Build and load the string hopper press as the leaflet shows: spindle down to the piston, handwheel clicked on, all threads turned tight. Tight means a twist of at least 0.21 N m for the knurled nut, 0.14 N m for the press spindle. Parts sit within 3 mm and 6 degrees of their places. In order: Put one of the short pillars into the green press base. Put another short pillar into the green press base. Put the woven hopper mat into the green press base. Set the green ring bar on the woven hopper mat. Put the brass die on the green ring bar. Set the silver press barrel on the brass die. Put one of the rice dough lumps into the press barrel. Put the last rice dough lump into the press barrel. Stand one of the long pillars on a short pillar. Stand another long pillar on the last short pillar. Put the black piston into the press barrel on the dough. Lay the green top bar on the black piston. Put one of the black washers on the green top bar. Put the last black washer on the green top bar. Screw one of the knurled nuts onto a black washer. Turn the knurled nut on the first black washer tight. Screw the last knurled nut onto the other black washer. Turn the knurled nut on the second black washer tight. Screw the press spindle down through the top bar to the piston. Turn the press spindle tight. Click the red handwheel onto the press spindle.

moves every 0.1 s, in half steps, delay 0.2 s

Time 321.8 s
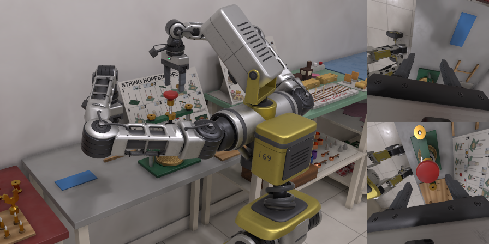C525 R496632618500600500439500579076e566588635 L442658561500600500439500580059e448622492

R584494538499498498500e583498532
R567496530
R547496522
R525498513
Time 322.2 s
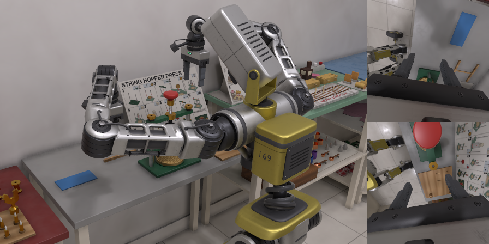C525 R517630627500600500439500579076e587587644 L442658561500600500439500580059e448622492

hold
R502500499
hold
R500500500
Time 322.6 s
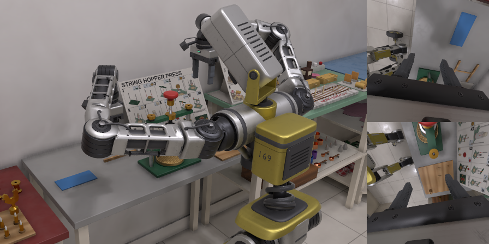C525 R521629629500600500438500579076e590588646 L442658561500600500439500580059e448622492

hold
hold
hold
hold
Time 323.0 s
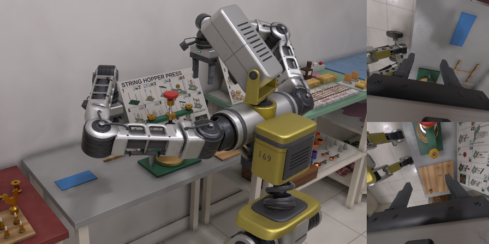C525 R521629629500600500438500579076e590588646 L442658561500600500439500580059e448622492

hold
hold
hold
hold
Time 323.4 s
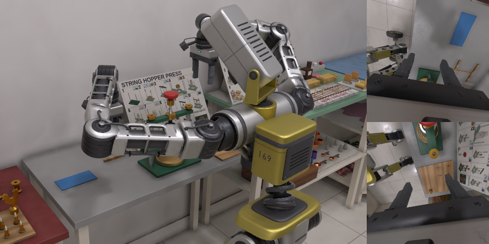C525 R521629629501600500438500579076e590588646 L442658561500600500439500580059e448622492

done
